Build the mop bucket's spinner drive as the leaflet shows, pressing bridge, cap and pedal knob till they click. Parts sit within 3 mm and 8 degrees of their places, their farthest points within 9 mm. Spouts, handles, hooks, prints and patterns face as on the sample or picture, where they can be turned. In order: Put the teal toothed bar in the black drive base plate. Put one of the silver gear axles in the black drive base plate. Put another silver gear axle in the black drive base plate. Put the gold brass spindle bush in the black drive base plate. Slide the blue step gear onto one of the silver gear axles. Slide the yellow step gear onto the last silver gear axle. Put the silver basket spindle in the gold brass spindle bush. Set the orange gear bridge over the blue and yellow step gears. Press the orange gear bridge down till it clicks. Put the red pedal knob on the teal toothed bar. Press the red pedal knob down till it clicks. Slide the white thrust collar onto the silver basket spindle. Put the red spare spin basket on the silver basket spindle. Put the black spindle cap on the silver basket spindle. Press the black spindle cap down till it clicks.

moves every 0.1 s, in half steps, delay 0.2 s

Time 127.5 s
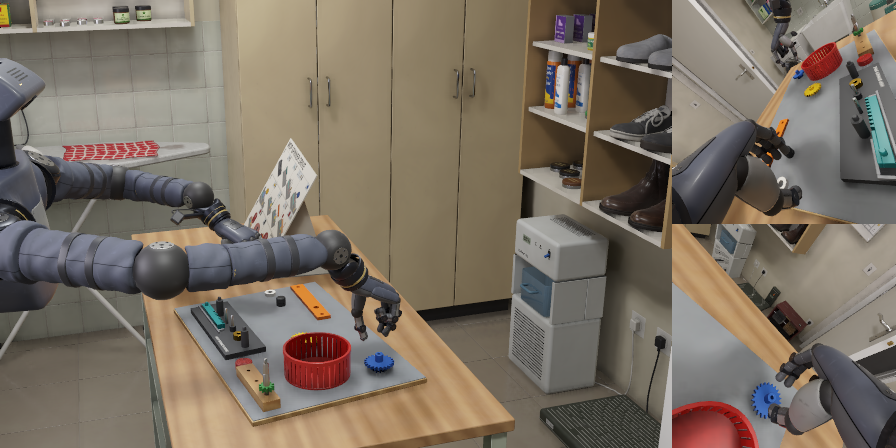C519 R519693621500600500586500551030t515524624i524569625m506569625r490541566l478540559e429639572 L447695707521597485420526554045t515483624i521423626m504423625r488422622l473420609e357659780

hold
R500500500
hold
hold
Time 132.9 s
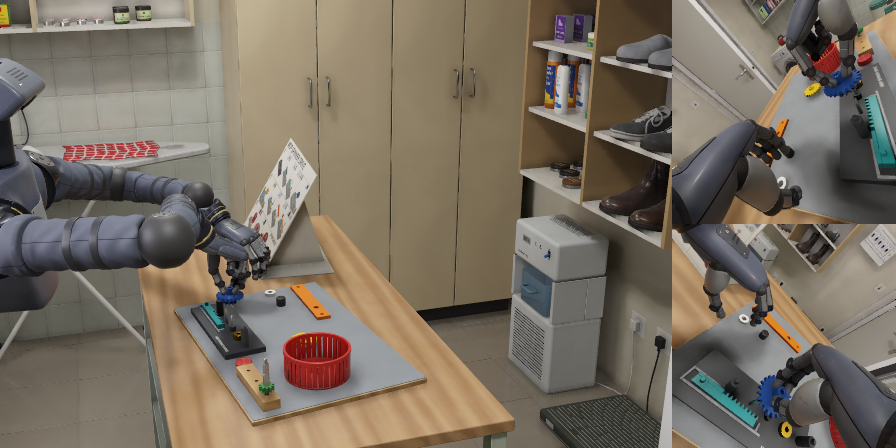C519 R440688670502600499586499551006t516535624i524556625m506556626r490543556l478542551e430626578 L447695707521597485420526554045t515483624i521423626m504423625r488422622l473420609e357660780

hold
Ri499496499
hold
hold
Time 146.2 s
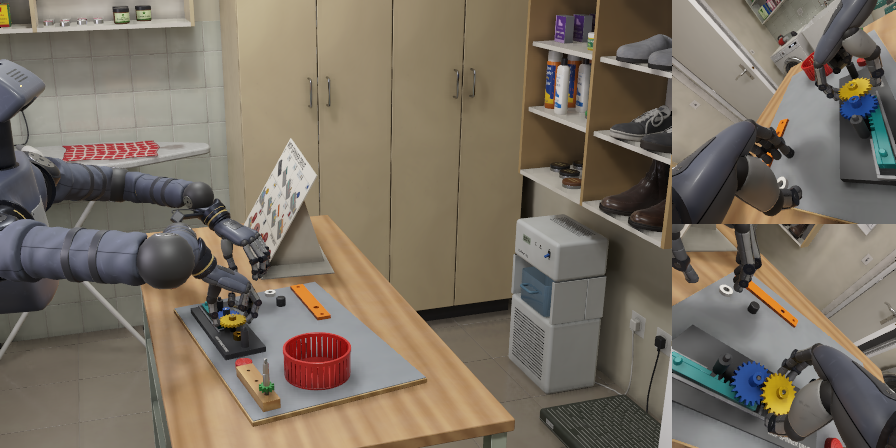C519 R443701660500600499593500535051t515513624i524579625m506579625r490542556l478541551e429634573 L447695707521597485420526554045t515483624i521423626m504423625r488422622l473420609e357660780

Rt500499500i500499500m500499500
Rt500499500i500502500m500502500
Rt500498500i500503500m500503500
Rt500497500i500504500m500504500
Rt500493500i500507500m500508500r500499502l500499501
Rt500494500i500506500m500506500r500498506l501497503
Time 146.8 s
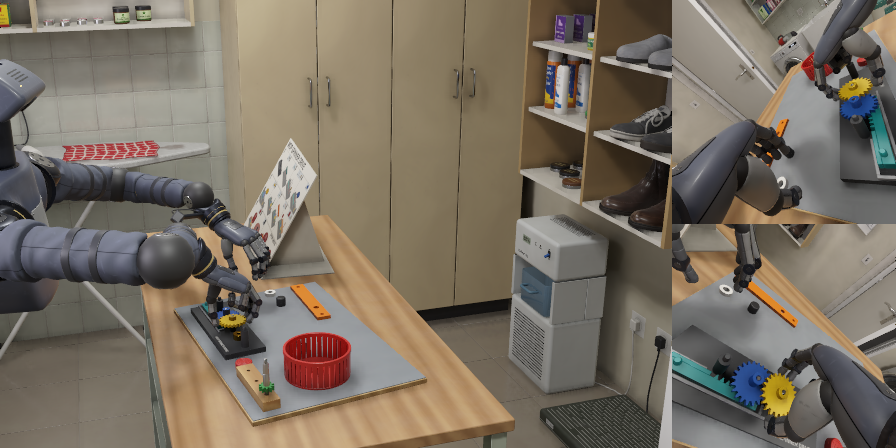C519 R443701660500600499593500535056t515510624i524581625m506582626r490542556l478541551e429634573 L447695707521597485420526554045t515483624i521423626m504423625r488422622l473420609e357660780

Rt500497500r500500505l501498505
Rr500499503
Rr500500502l500500502
Rr500500502l500501503
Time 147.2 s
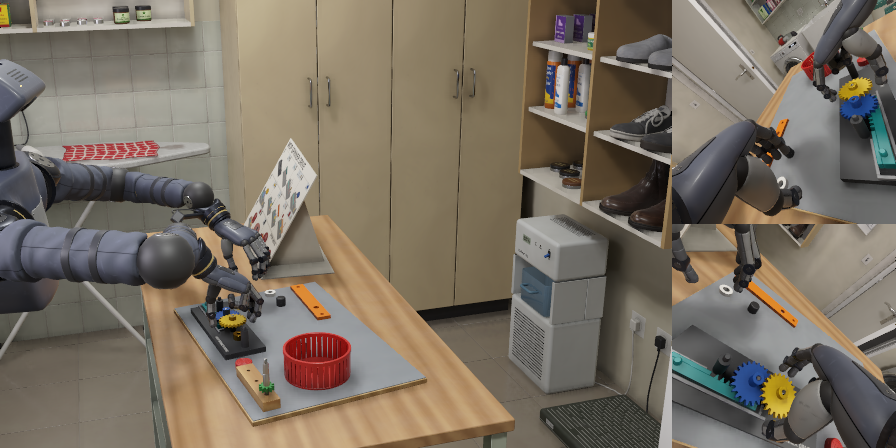C519 R444701660500600499593500535068t515505624i524588625m506588625r490541561l479539555e429634573 L447695707521597485420526554045t515483624i521423626m504423625r488422622l473420609e357660780

Rr500500502
Rr500500502l500500503
Rr500500502
Rr500500502
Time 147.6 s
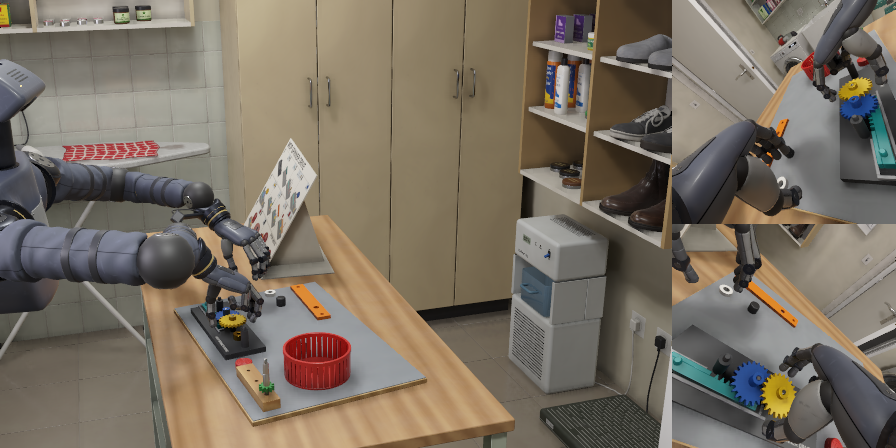C519 R443701660500600499593500536068t515505624i524588625m506588625r490541564l478539559e429634573 L447695707521597485420526554045t515483624i521423626m504423625r488422622l473420609e357660780

R500490498l501500501 L507500492502500502500
R500474498 L521500482504500504500
R505458486r500500501e493470481 L543498463507500509500
R513446463e485462461 L564498445511500515500
R521450437t500508500i500491500m500492500e473468434 L579498432513500519500
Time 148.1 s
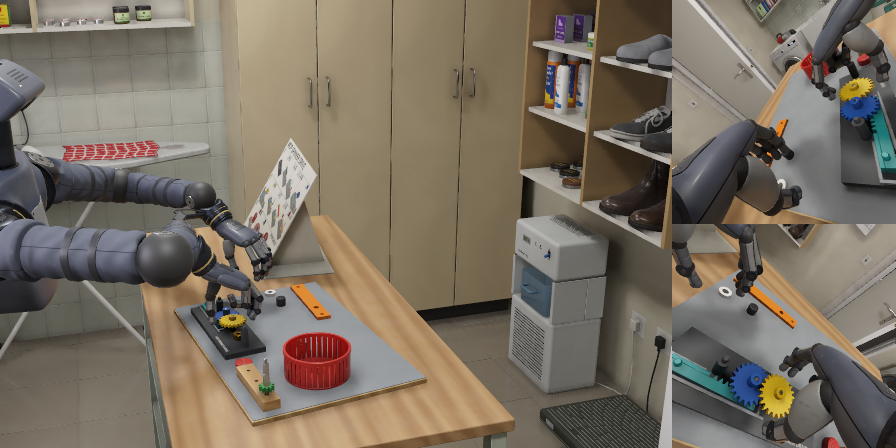C519 R443697660500600499593500536068t515505624i524588625m506588625r490541566l479539560e428631571 L450695705519597487419523555045t515483624i521423626m504423625r488422622l473420609e365662776

R527468414t500512500i500488500m500488500e460480415 L582498428515500519500
R532482400t500512500i500488500m500488500 L569500437513500517500
R534480400t500511500i500488500m501488500 L552496454509500513500
R532482402t500510500i500495500m501495500 L528498476506500506500
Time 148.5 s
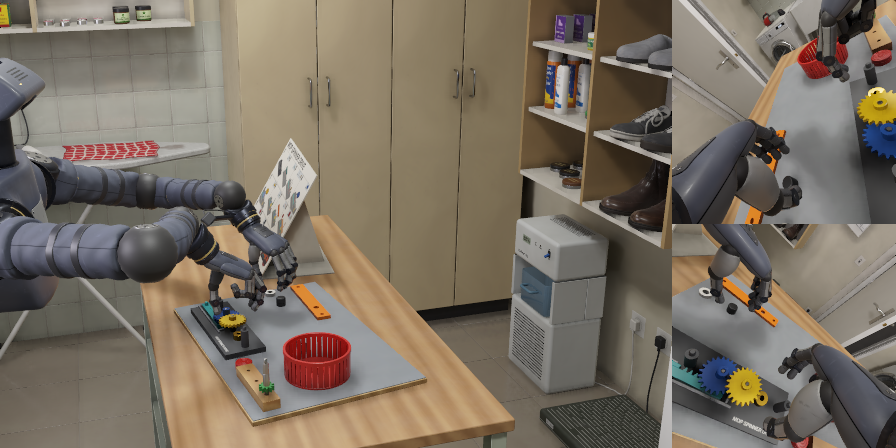C519 R449689645501600499593500535050t515513624i524578625m506579626r490541566l479539560e420626554 L466695691505600497418506556045t515483624i521423626m504423625r488422622l473420609e388660758

R529482404t500509500i500495500m500494500 L511498493
R532482402t500503500i500496500m500496500e433498429
R532482400t500499500i500499500m500499500
R534482400t500504499i499497499m500497499r500500499l500500499
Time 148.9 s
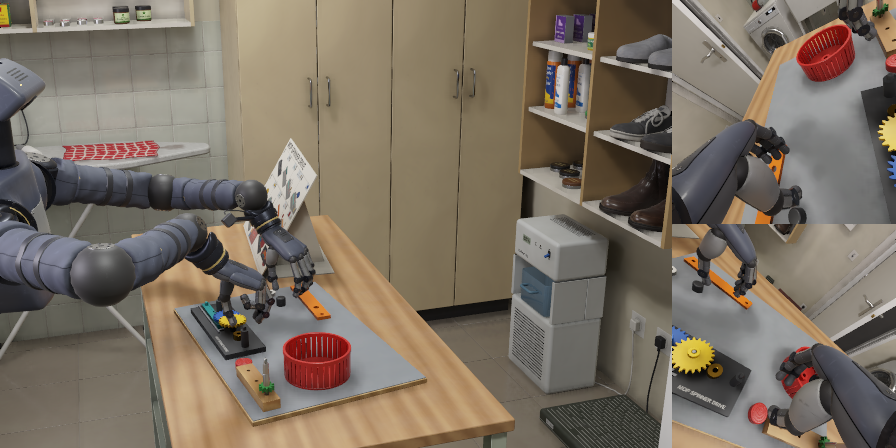C519 R456685624501600499593500536030t515525625i524570625m506570626r490541566l479539560e406627536 L471695686500600500418500557045t515483624i521423626m504423625r488422622l473420609e393658753

R534484400t500502500i500499500m500499500r500499500
R531486404t500505499i499497500m500497499r500500499
R529492412500500500500t501509498i499495499m500495498r500500497l500500498
R521504433t500499500i500501500m499500500r500500501l500500501
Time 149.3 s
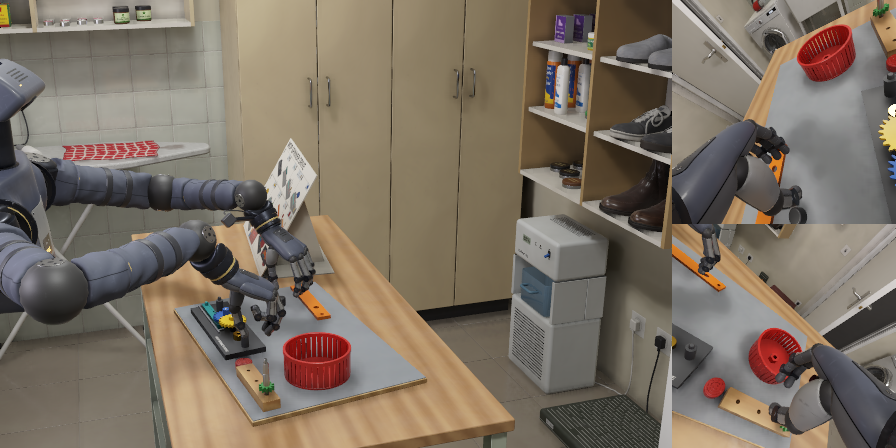C519 R463681602500600499594500535026t515527624i524567625m506568625r490540566l479539559e393629525 L471695686500600500417500556045t515483624i521423626m504423625r488422622l473420609e393659753

R511520465i501502500m500502501r500500501l500500501
R505522488i501503501r500500502
R502512500500500500500
hold
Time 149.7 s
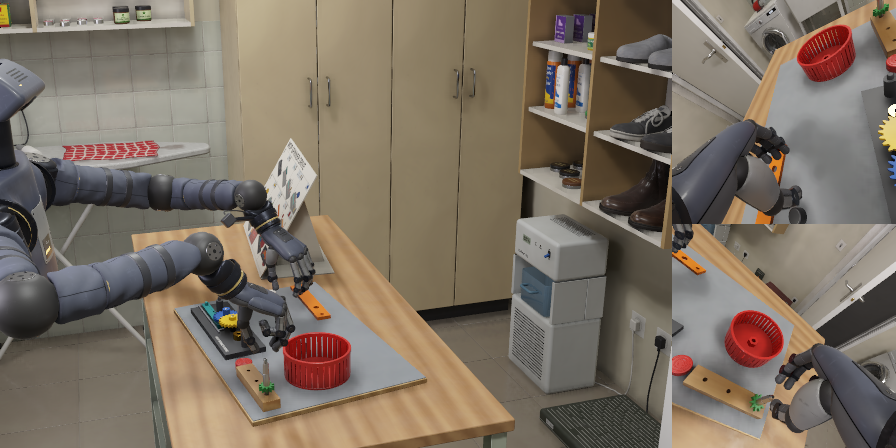C519 R467683590500600500593500536024t515527624i524567625m506567625r490540566l478539560e388631523 L471695686500600500417500556045t515483624i521423626m504423625r488422622l473420609e393659753

hold
hold
hold
R500512500
R500522500
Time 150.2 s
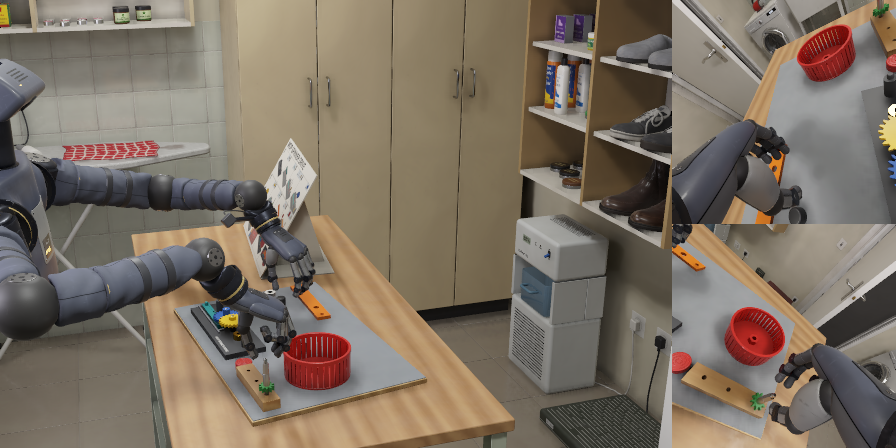C519 R467684590500600500593500535026t515526624i524567626m506568625r490540566l478539560e388631523 L471695686500600500417500556045t515483624i521423626m504423625r488422622l473420609e393659753

R500530500e500498500
R500532500
R500530500
R500532500
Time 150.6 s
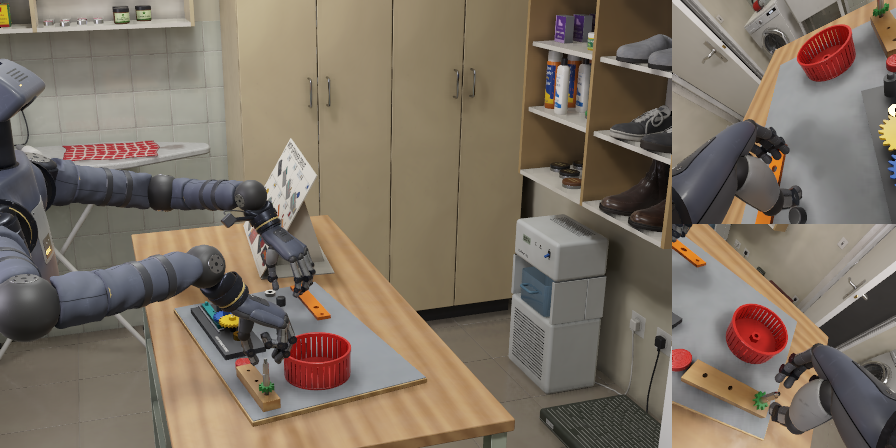C519 R467689590500600500593500536026t515526624i524567626m506568625r490540566l478539560e389632523 L471695686500600500417500556045t515483624i521423626m504423625r488422622l473420609e393659753

R500528500
R498524500
R500514500
hold
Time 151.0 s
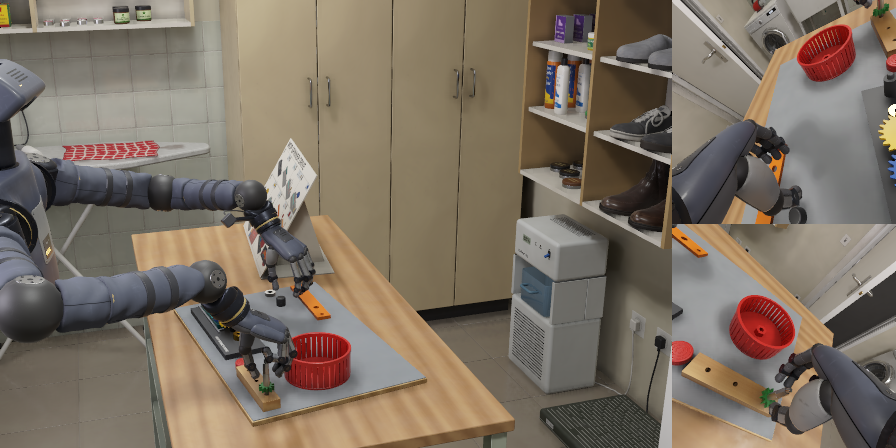C519 R467695590500600500593500536026t515526624i524567626m506568625r490540566l478539560e390633523 L471695686500600500417500556045t515483624i521423626m504423625r488422622l473420609e393659753

hold
Rt500504500i500495500m500496500
Rt500505500i500494500m500495500
Ri500494500m500495500
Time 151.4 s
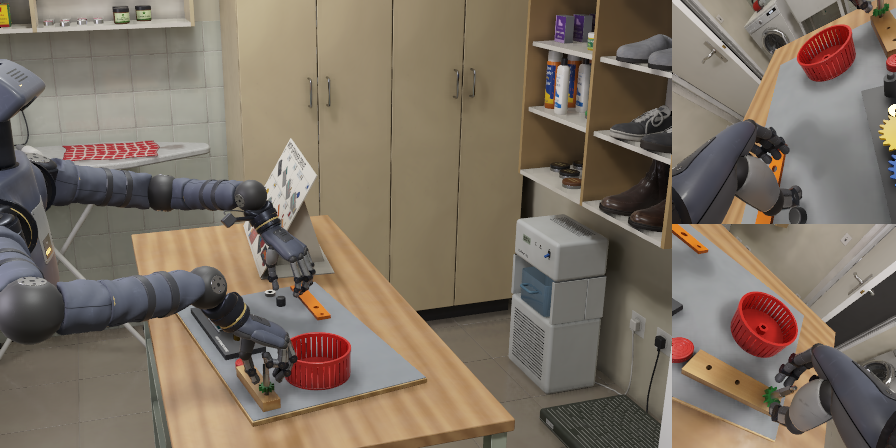C519 R467697590500600500593500536025t515527624i524566626m506567625r490540566l478539560e390633523 L471695686500600500417500556045t515483624i521423626m504423625r488422622l473420609e393659753

Rt500504500i500494500m500495500
Rt500503500i500494500m500495500
Rt500503500i500494500m500495500
Rt500504500i500494500m500495500
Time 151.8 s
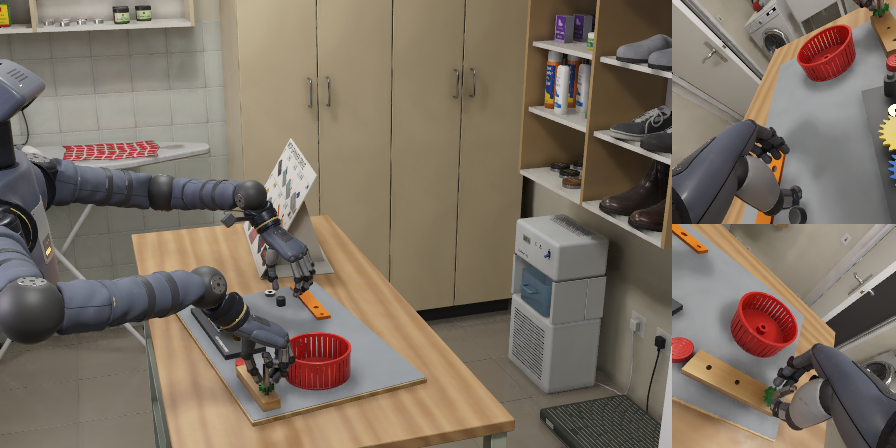C519 R467697590500600500593500536011t515533624i524557626m506559626r490540566l478539560e390633523 L471695686500600500417500556045t515483624i521423626m504423625r488422622l473420609e393659753

Rt500504500i500494500m500495500
Rt500499500i499498499m500494500
Rt500501500i499497499m500499500
Rt501508498i499495498m500498498r500500499l501500499
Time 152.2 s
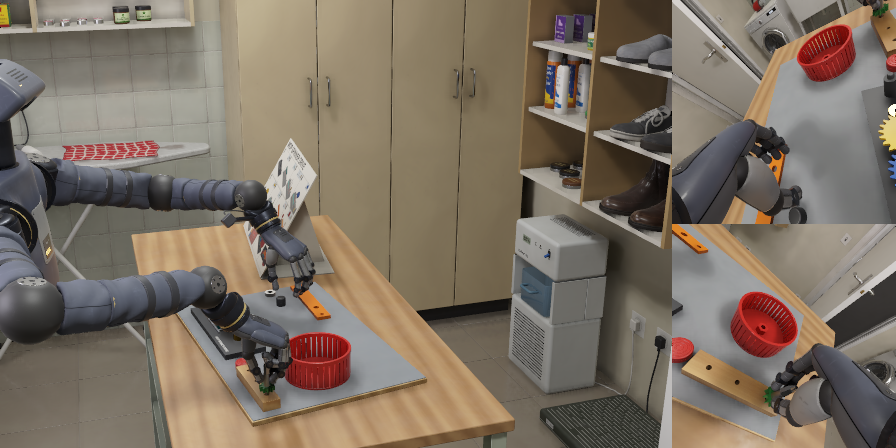C519 R467696590500600500593500536005t515534625i524553626m506555626r490540566l478539560e390633523 L471695686500600500417500556045t515483624i521423626m504423625r488422622l473420609e393659753

Rt501514496i499494498m499497497r500500497l501500497
Rt501512496
Rt501511497i498494498m500495498r500500497l501500497
Ri498494498m500494498r500500497l501500497
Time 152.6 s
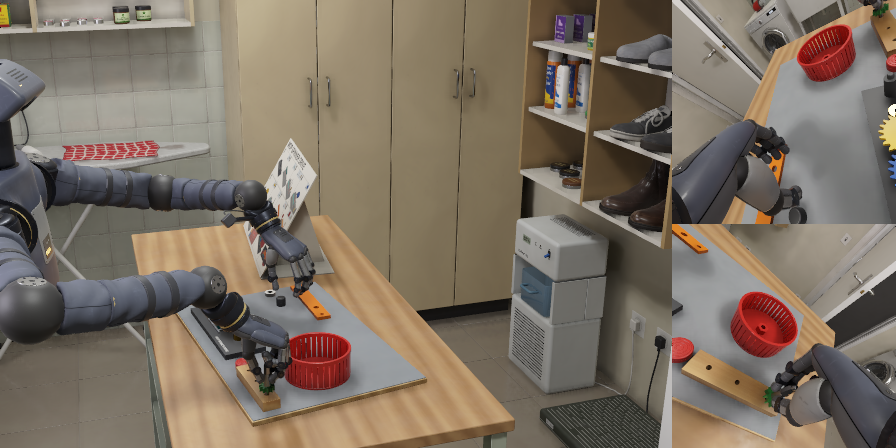C519 R467697590500600500593500535002t515536624i524552626m506555625r490540564l479539557e390633523 L471695686500600500417500556045t515483624i521423626m504423625r488422622l473420609e393659753

hold
Rr500500497l500500498
R500498500r500501497l500500498
R500482500
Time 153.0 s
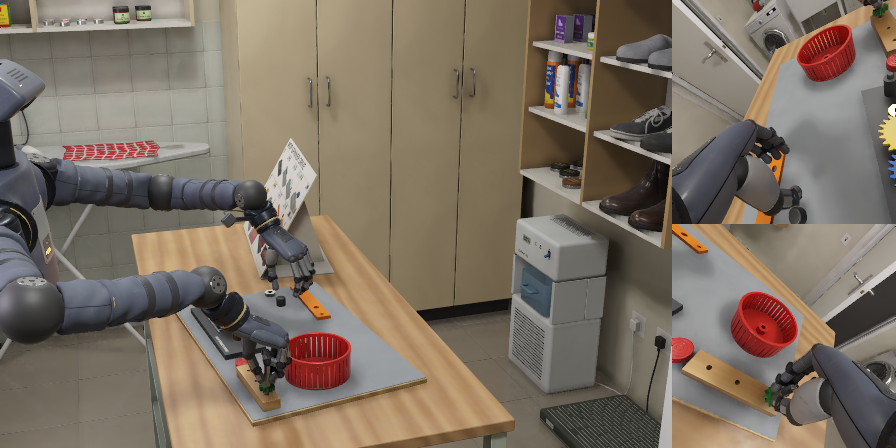C519 R467696590500600500593500536002t515536624i524552626m506554626r490540560l479539554e390633523 L471695686500600500417500556045t515483624i521423626m504423625r488422622l473420609e393659753

R498464502r500501498l500501498
R495446510
R492440523t502511496i498494498m500494497r500501498
R484454553502496500500t502513495i498493497m500493496l500501499
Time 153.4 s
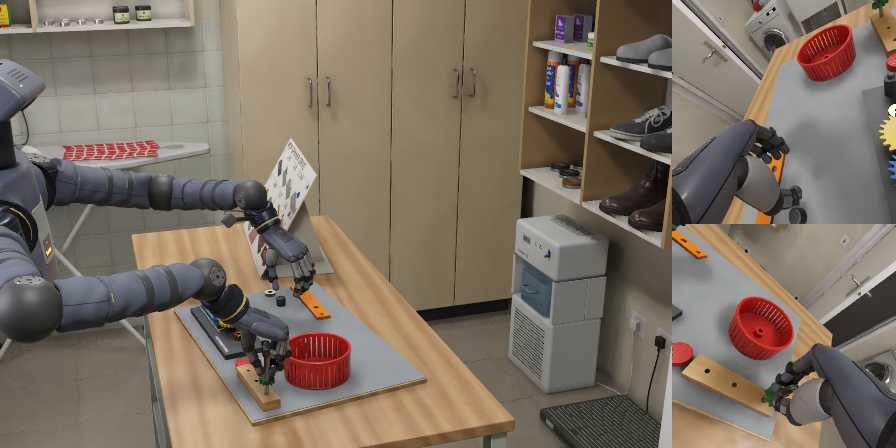C519 R466688591501600500594500535002t515536624i524552626m506555626r490541558l479540552e389632523 L471695686500600500417500556045t515483624i521423626m504423625r488422622l473420609e393659753

R476472582500494498500t502514495i498492497
R470482600500494498500r499501499l500501499e551480536
R468486604500492498500e555478540
R466486602500492498500e557478546
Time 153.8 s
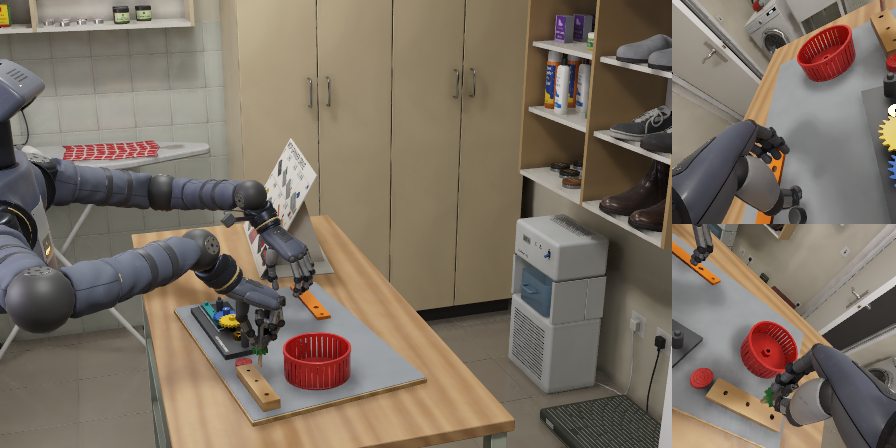C519 R461682609502600500592498539002t515536624i525551626m507555625r490542556l478541551e396629528 L471695686500600500417500556045t515483624i521423626m504423625r488422622l473420609e393659753

R466488602502494498500
R468486602502494498500
R468488602500492498500
R468488602500492496500e557480573 L500500500
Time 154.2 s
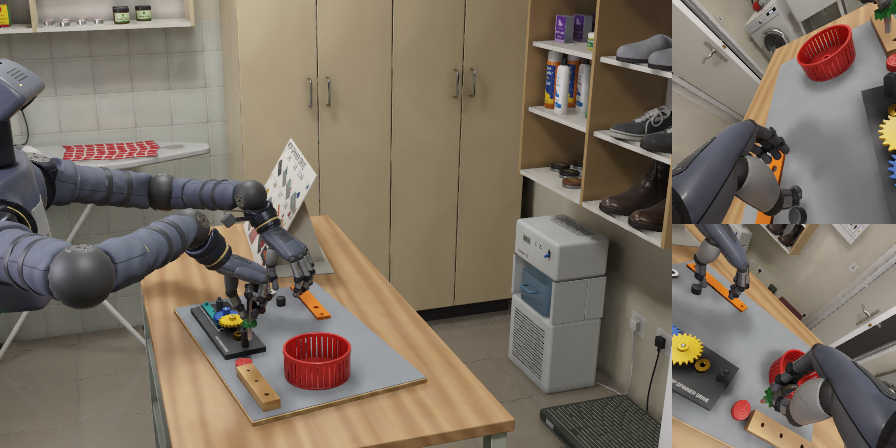C519 R455679628503600501590497543002t515536624i525551626m507555625r490542556l478541551e409625539 L471695686500600500417500556045t515483624i521423626m504423625r488422622l473420609e393659753

R469494596502494498500e552484580
R476510572502496498500e539496563
R485528545500496498500
R492538521
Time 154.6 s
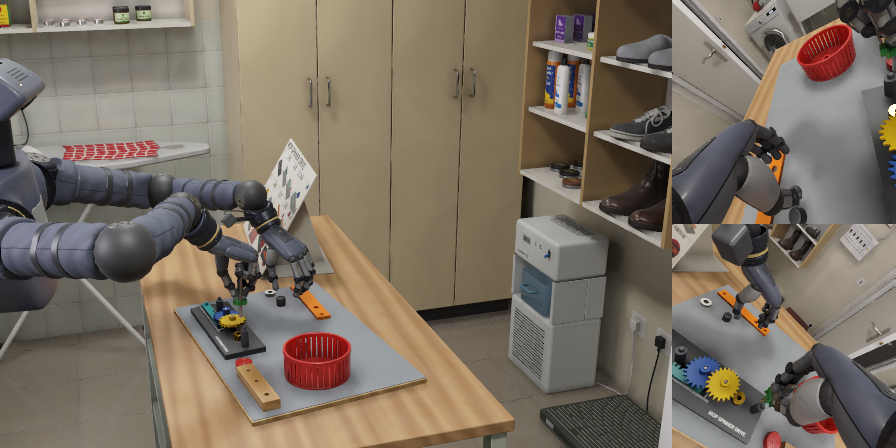C519 R449679648505600501588495547002t515536624i525551626m507555625r490542556l478541551e420622555 L471695686500600500417500556045t515483624i521423626m504423625r488422622l473420609e393658753

R498536506t502512496i498495498r500501500
R500522500t502510497i498496498m499494497
hold
Ri498495498
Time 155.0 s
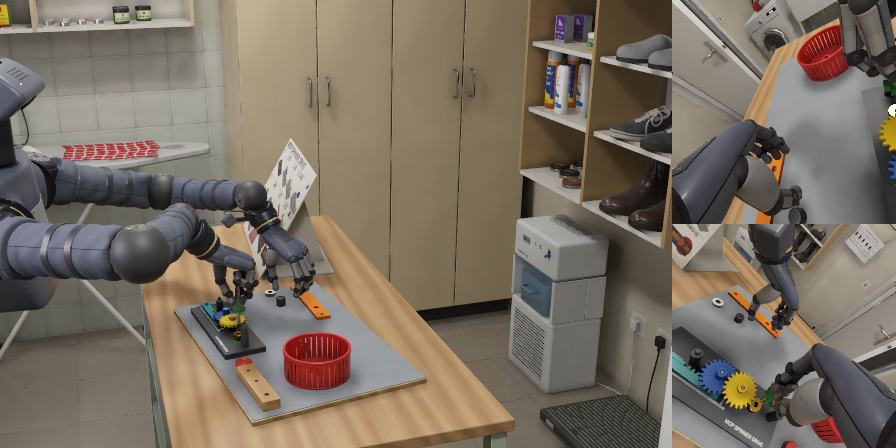C519 R448686651505600501587495549002t515536624i525552626m507554625r490543556l478541551e423626558 L471695686500600500417500557045t515483624i521423626m504423625r488422622l473420609e393658753

hold
hold
R498504500
R498510500500502500500
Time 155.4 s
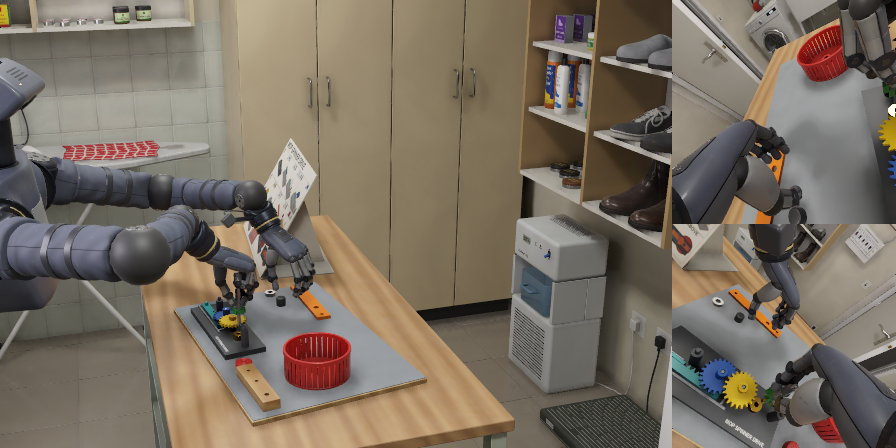C519 R448686651505600501587495548002t515536624i524552626m506554625r490543556l478541551e422626558 L471695686500600500417500556045t515483624i521423626m504423625r488422622l473420609e393658753

R498512500
R498512500500502500500
R498512500500502500500
R498510500500502500500
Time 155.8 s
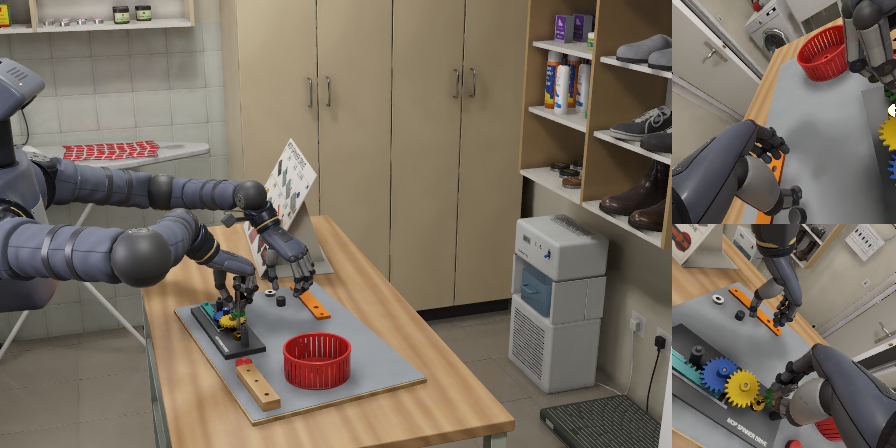C519 R447688651505600501588495547002t515536624i524552626m506554625r490543556l478541551e423627558 L471695686500600500417500556045t515483624i521423626m504423625r488422622l473420609e393658753

hold
hold
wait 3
R500502498502500502500
R500506498
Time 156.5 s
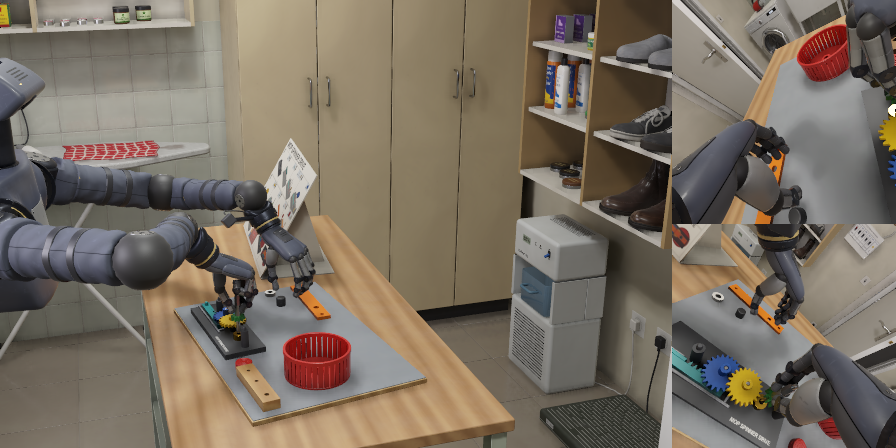C519 R447690651505600501588495547002t515536624i524552626m506554625r490543556l478541551e423628559 L471695686500600500417500556045t515483624i521423626m504423625r488422622l473420609e393658753

R500506500
R500506500t500510497m500495498
hold
hold
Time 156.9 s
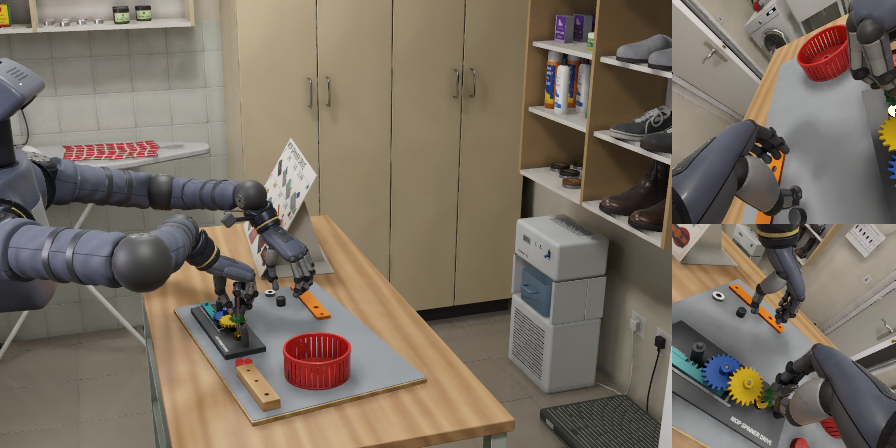C519 R447691651504600502588495547002t515536624i524552626m506554625r490543556l478541551e423629558 L471695686500600500417500556045t515483624i521423626m504423625r488422622l473420609e393658753

hold
R500508500
R500516500
R498518500
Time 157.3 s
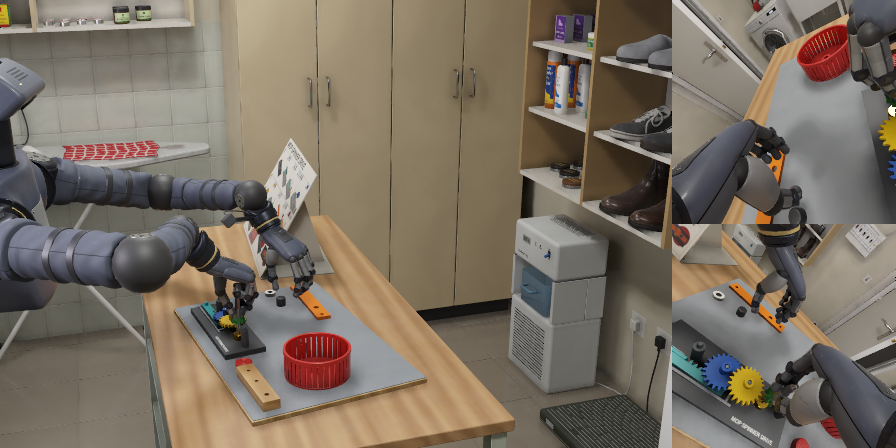C519 R447692651504600502588495546002t515536624i524552626m506555625r490543556l478541551e423630558 L471695686500600500417500556045t515483624i521423626m504423625r488422622l473420609e393658753

R500514500
hold
R498502500
R498500500
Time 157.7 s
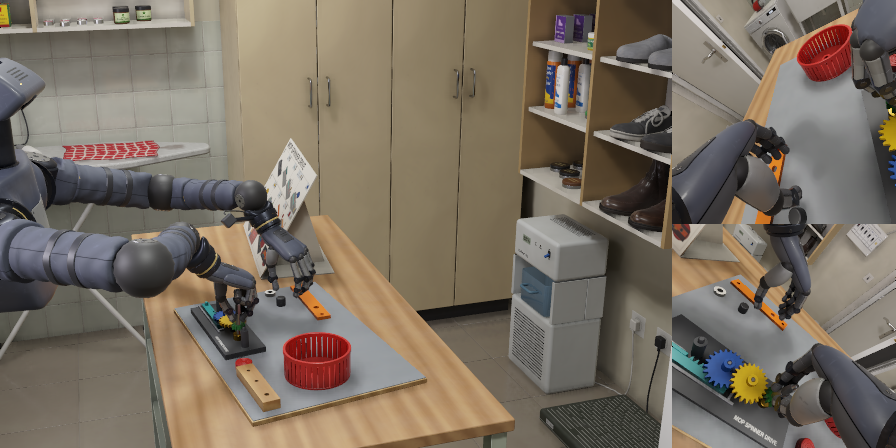C519 R447695651504600502588495546002t515536624i524552626m506555625r490543556l478541551e423631558 L471695686500600500417500556045t515483624i521423626m504423625r488422622l473420609e393658753

hold
hold
R500502500
R500506500
hold
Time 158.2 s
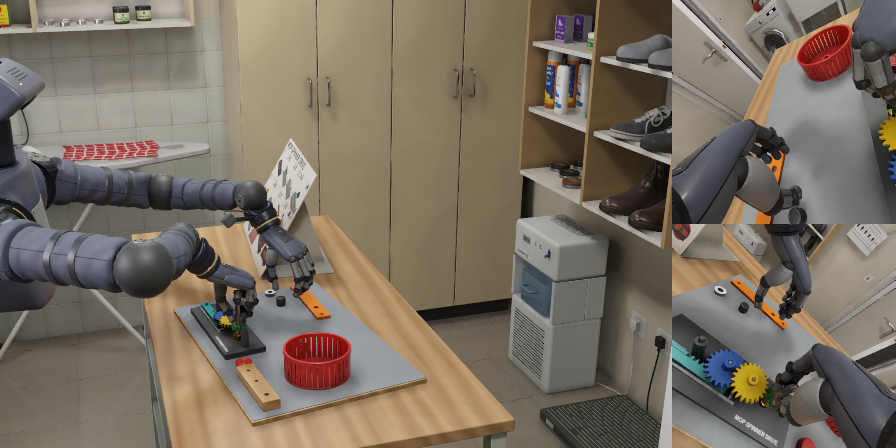C519 R447695651504600502588495547002t515536624i524552626m506555625r490543556l478541551e423632558 L471695686500600500417500556045t515483624i521423626m504423625r488422622l473420609e393658753

hold
hold
Rt501505498i499498499m500497498
Rt501500500i500499500m500499500
Rt500498500i500502500m500502500
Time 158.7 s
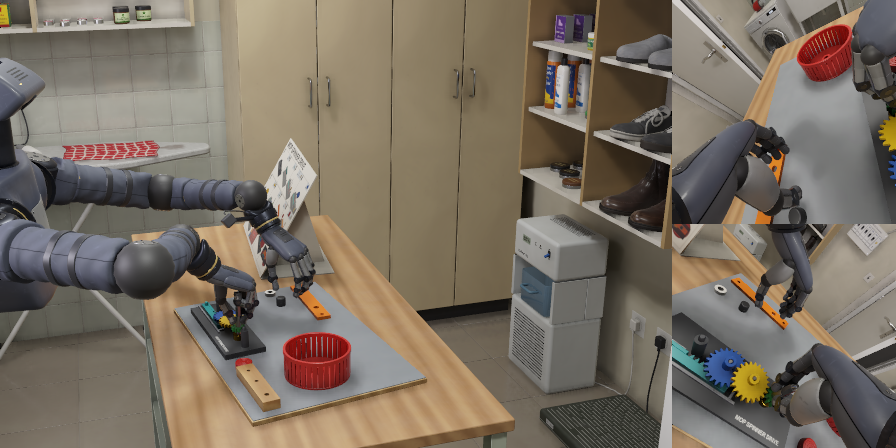C519 R447696651504600502588495546002t515536624i524552626m506555625r490543556l478541551e423632559 L471695686500600500417500556045t515483624i521423626m504423625r488422622l473420609e393658753

Rt500497500i500503500m500503500
Rt500497500i500504500m500504500
Rt500493500i500511500m500509500r500499502l500499501
Rt500496500m500507500r500500504l501497503
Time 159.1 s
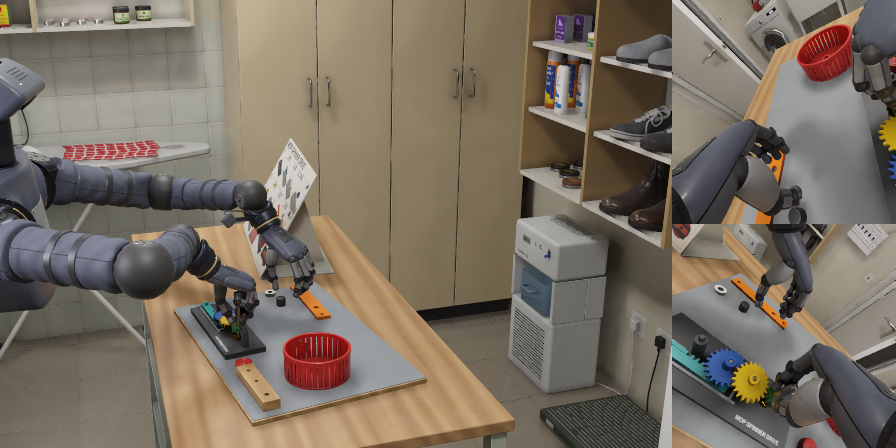C519 R447696651504600502588495547008t515533624i524555626m507557626r490543556l478541551e423632559 L471695686500600500417500556045t515483624i521423626m504423625r488422622l473420609e393658753

Rt500498500i499506500r500499504l501498505
Rr500497504
Rr500498504
Rr500499505l500501503
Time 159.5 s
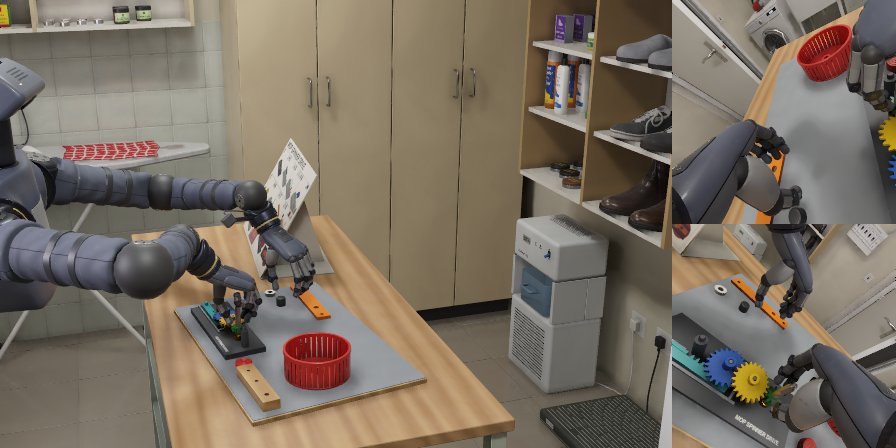C519 R447696651504600502588495547020t515529624i524564626m507565626r490541561l479539555e423632559 L471695686500600500417500556045t515483624i521423626m504423625r488422622l473420609e393658753

Rl500500504
Rl500500502
Rr500500501l500500501
Rl501500501
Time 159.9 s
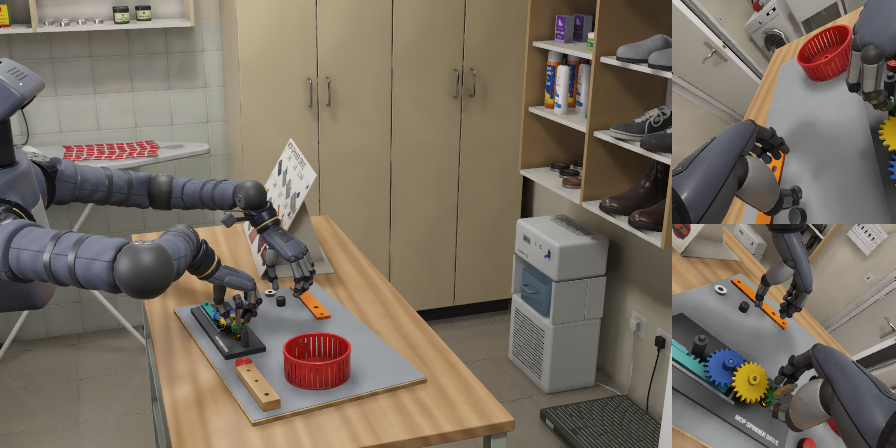C519 R447696651504600502588495547020t515529624i523564626m507565626r490540565l478539559e423632559 L471695686500600500417500556045t515483624i521423626m504423625r488422622l473420609e393658753

R500490500e500486502 L492500503500502500500
R500472500 L477500508500506500500
R500446502 L455500517500514500500
R502420506 L432498525500522500500
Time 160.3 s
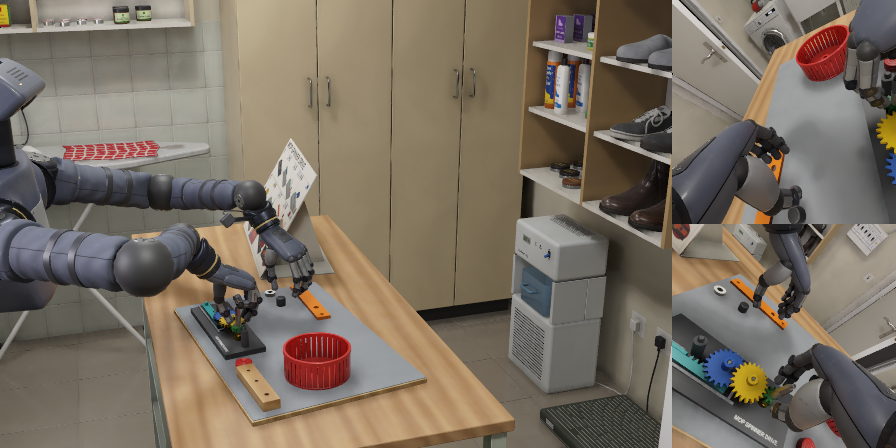C519 R447693651504600502588495546020t515529624i523564626m507565626r490540566l479539560e423629558 L469695687500600500419500558045t515483624i521423626m504423625r488422622l473420609e391659755

R511412517 L415498532500528500500
R523420536500502500500e507452535 L407500535500530502500
R540450557498504502500t500492500i500508500m500508500 L407500537500530502500e435492557
R552490574498506502500t500489500i500512500m500511500 L407502537500530502500e434488553
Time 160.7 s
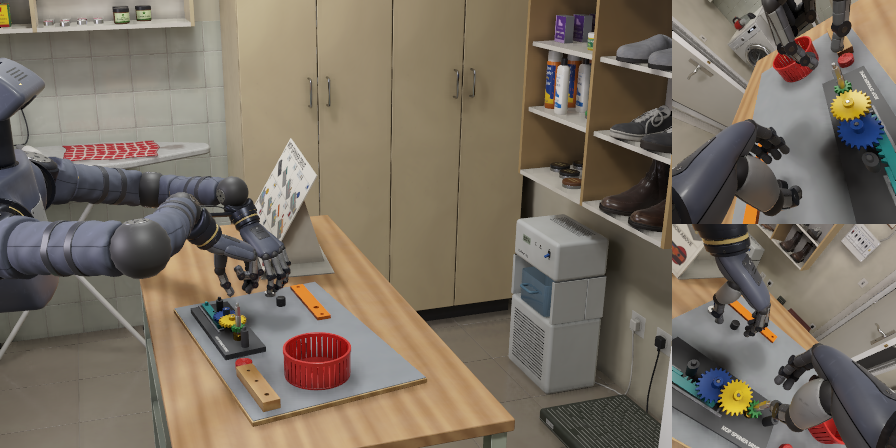C519 R450676655504600502589495546020t515529624i523564626m507565626r490540566l479539560e423620561 L452695693501600500431500573045t515483624i521423626m504423625r488422622l473420609e380659766

R558524583500506502500t500490500 L409500535500530502500
R558544581500506502500 L411500531500528502500
R556552579500506500500 L426500526500524500500
R556556577500506500500 L446500520500518502500
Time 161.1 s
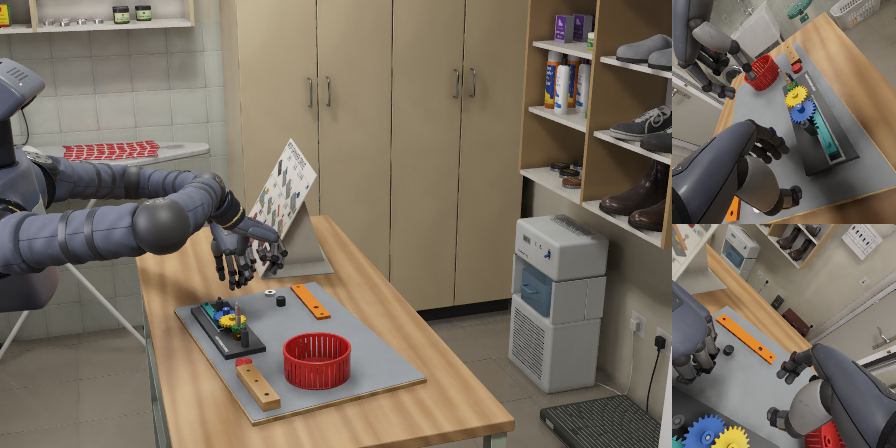C519 R462679672502600501591498542042t515519624i523576626m507575626r490540566l479539560e429621580 L432695701500600500448500586045t515483624i521423626m504423625r488422622l473420609e365657777

R556556577500506500500 L467500512500512502500
R556558577500504500500e503536596
R556558577500504500500
R556554577500506500500
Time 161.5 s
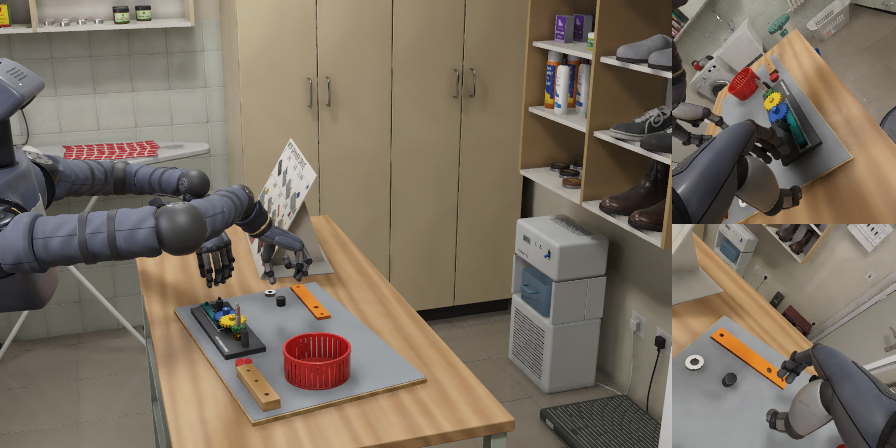C519 R474690689501600500592499539043t515518624i524576626m507576626r490540566l479539560e432629601 L424695704500600500457500590045t515483624i521423626m504423625r488422622l473420609e359656780

R545548564
R527540540500502498500e485546561
R513530517500502498500e490538527
hold
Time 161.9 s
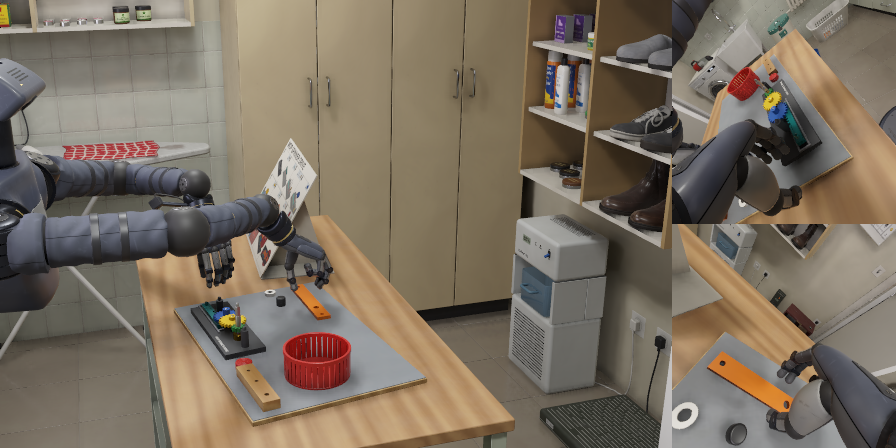C519 R483700702500600499593500536043t515518624i524576626m507576626r490540566l479539560e428639619 L425695704500600500457500590045t515483624i521423626m504423625r488422622l473420609e359656780

R502504498
hold
hold
hold
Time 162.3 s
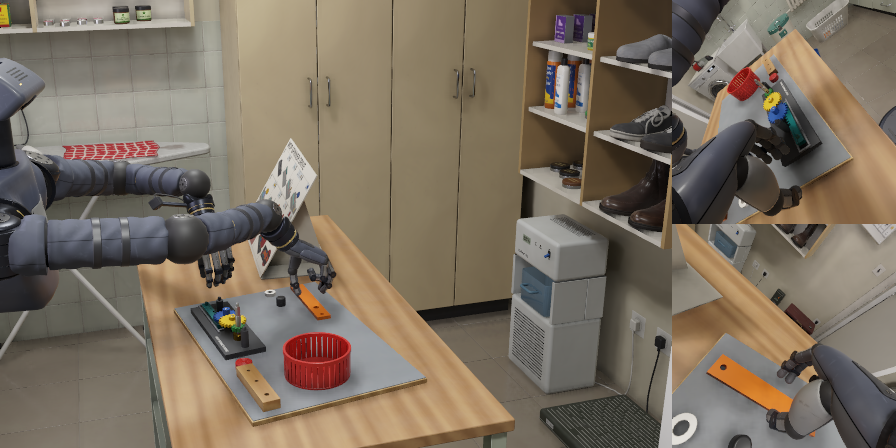C519 R484702702500600500594500535043t515518624i524576626m507576626r490540566l479539560e428641620 L425695704500600500457500590045t515483624i521423626m504423625r488422622l473420609e359656780

hold
hold
R500512498e498516496
R498524498e498532498
R498530498e496532498
